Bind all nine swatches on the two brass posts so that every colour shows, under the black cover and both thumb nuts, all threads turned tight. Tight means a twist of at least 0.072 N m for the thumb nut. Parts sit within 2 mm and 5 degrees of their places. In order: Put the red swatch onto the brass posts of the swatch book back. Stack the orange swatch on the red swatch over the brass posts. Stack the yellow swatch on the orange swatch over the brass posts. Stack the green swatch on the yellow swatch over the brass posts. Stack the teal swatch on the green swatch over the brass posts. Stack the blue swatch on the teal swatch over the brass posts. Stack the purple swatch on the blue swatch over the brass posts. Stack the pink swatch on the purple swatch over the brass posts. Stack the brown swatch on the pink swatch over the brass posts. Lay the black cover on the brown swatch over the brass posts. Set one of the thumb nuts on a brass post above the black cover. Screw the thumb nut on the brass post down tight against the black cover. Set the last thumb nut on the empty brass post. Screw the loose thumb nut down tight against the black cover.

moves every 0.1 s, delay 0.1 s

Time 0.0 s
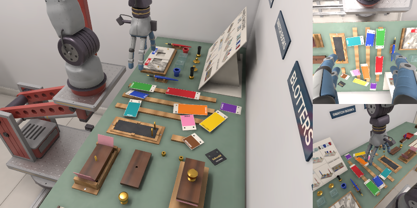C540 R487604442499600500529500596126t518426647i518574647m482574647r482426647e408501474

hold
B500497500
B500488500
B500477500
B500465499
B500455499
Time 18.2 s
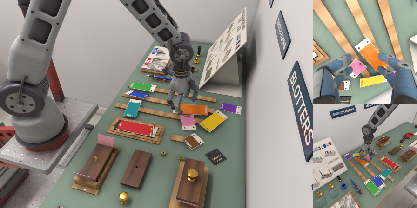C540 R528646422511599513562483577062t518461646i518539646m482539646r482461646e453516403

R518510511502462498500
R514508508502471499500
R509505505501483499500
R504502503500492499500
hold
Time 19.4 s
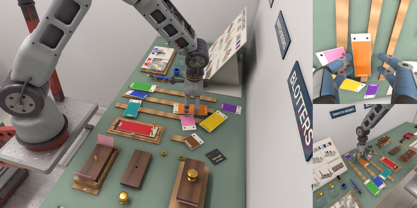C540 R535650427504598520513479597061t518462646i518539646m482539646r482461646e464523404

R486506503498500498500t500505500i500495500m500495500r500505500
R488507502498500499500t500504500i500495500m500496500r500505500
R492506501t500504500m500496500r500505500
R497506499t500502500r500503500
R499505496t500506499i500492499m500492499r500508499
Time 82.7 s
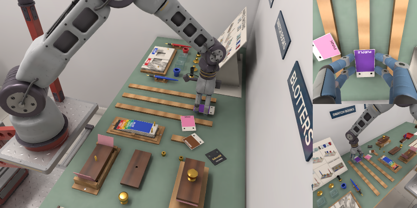C540 R548655428500600500531500595047t518469646i518532647m482532647r482468646e474534411

R500487500500520500500
R500487500500531500500
R501493500500540500500
R501498500501546500500
R501500500501549500500
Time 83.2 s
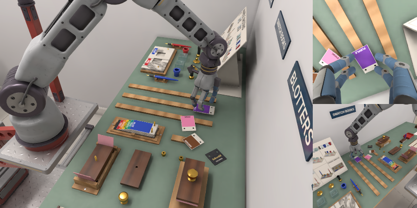C540 R548650428500600500575500566047t518469646i518532647m482532647r482468646e472532411

R501500499500550501500
R501500500500551501500
R501500500500551500500
R501500500500550500500
R501500500501550500500
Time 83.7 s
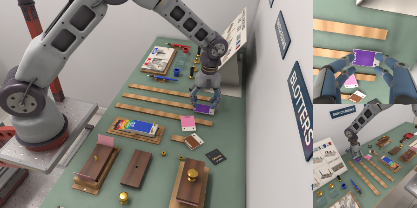C540 R548650428500600500598500478047t518469646i518532647m482532647r482468646e472532411

R500500500501551500500
R500500500500551500500
R501500500500550500500
R501500500500550500500
R501500499501549501500
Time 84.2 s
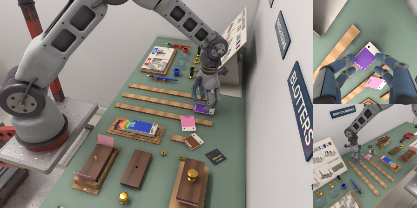C540 R549650428500600500539500408047t518469646i518532647m482532647r482468646e473532411

R501500500501544501500
R501501500500536500500
R500501500500525500500
R500500500500514500500
R500500500500506500500
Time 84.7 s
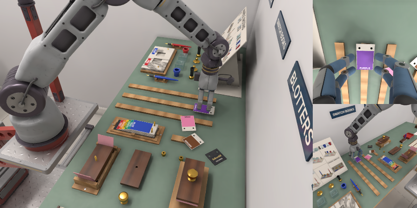C540 R549650427500600501474500403047t518469646i518532647m482532647r482468646e473532411

hold
hold
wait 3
R500501500t500502500i500498500m500498500r500503500
R499502499t500503500i500495499m500495499r500505499
R499503499t500500501i500499500m500499500r500501500
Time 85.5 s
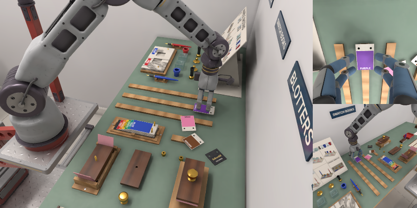C540 R549650427500600500471500404045t518470646i518531647m482531647r482469646e473532411

R500504499t500501500i500498500m500498500r500502500
R500506500i500500501m500501501r500499501
R500507500t500501500
R500508500500499500500
R500508500
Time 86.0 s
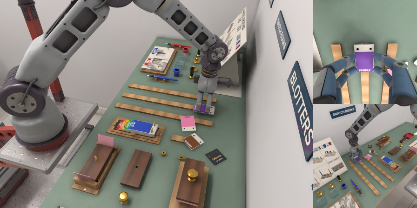C540 R549653427500600500472500404042t518471646i518529647m482530647r482470647e474533411

R500506500
R500504500
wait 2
Rt500502500m500497500r500502500
Rt500505500i500499500m500494500r500505500
Rt500505500m500498500
Rt500505500r500505500
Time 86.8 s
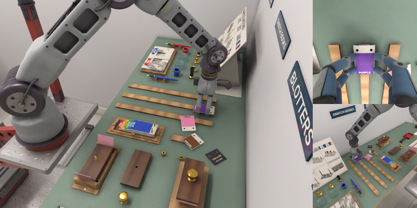C540 R549655427500600501472501404041t518473647i518529647m482529647r482471647e475535411

Rt500505500m500500499r500506500
Rt500501500m500498499r500501500
Rt500504498i500493498m500492498r500506498
Rt500507497i500488497m500487497r500511497
Rt500509497i500486496m500486496r500514496
